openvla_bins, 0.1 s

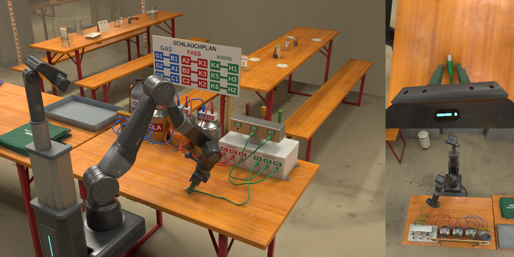R -6 272 1934, -39 75 53, 35 -41 84, 34. Base. Camera 1099, -1 -90 -43

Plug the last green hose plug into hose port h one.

128 128 128 128 128 128 0 128 128 128
